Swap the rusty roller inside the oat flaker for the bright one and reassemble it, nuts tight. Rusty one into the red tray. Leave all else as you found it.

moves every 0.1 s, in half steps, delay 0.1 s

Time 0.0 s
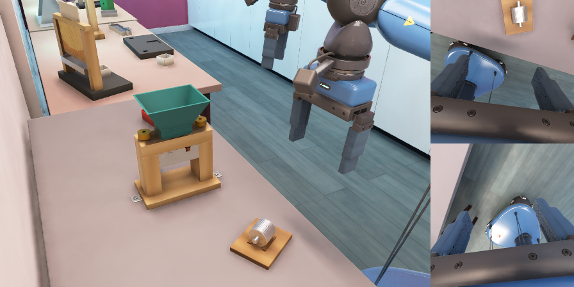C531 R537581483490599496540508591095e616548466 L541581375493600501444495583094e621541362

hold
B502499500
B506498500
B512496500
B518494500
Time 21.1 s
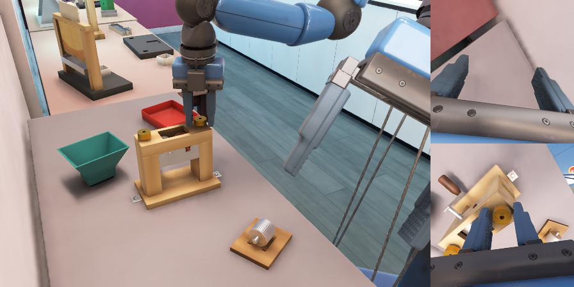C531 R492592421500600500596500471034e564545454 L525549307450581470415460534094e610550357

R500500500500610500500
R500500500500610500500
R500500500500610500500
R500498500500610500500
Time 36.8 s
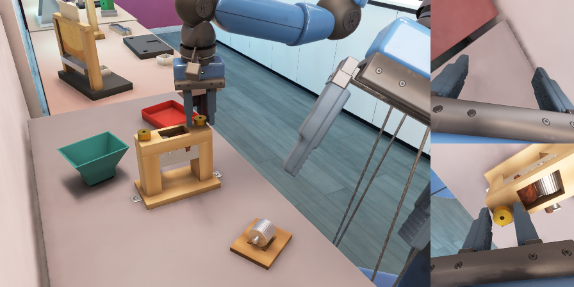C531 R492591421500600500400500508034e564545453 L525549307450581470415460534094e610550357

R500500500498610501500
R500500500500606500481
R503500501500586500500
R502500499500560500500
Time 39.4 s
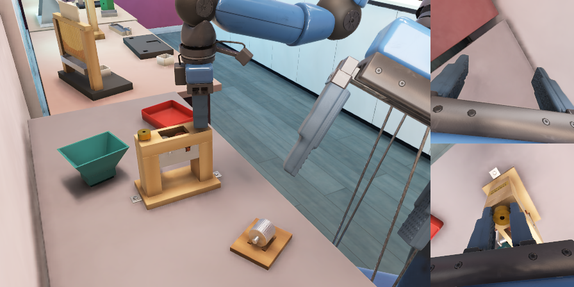C531 R492591422500600500528500404025e564545453 L525549307450581470415460534094e610550357

R500496500500390500500
R500494500500390500500
R500494500500390500500
R500494500500390500500
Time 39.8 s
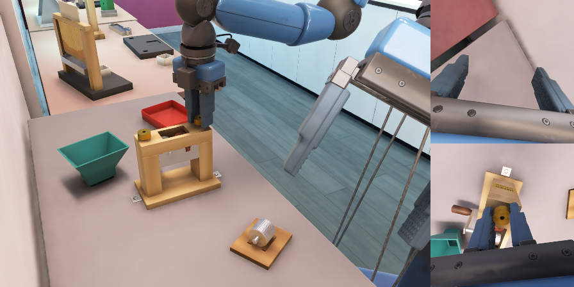C531 R492591422500600500590500457025e564545454 L525549307450581470415460534094e610550357

R500494500500390500500
R500494500500390500500
R500494500500390500500
R500494500500390500500
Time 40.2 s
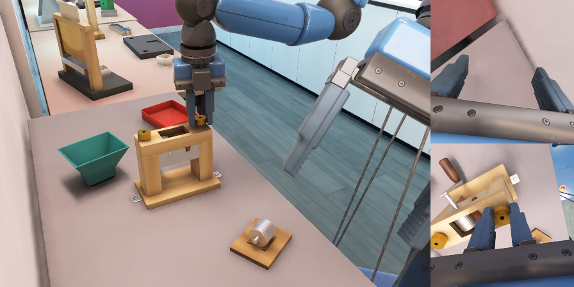C531 R492591422500600500592500538025e564545454 L525549307450581470415460534094e610550357

R500494500500390500500
R500494500500390500500
R500492500500390500500
R500492500500394500500
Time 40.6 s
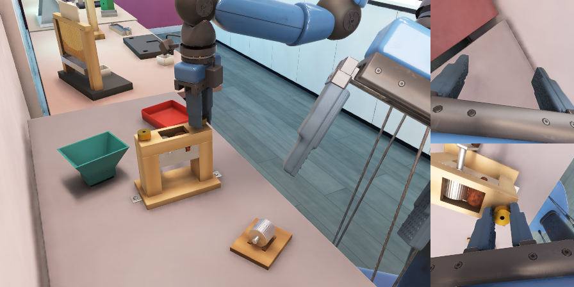C531 R492591422500600500533500594025e564545454 L525549307450581470415460534094e610550357

R500492500500416500500
R500492500500440500500
R500492500500468500500
hold
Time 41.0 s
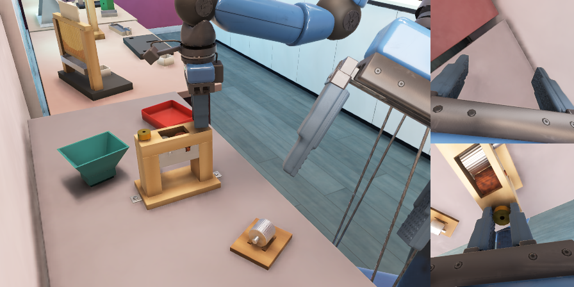C531 R492591422500600500477500597025e564545454 L525549307450581470415460534094e610550357

hold
R500492500501500502510
R500492500501500502509
R500492500500500500500
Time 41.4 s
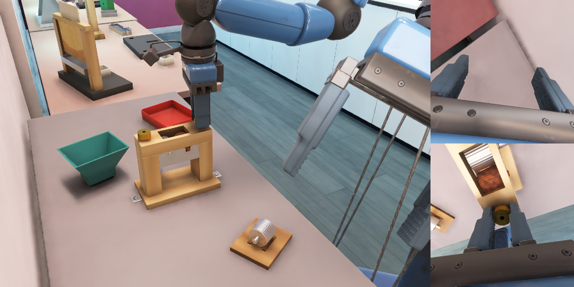C531 R492591422500600500476500597025e564545454 L525549307450581470415460534094e610550357

hold
hold
hold
R503502501500506500500
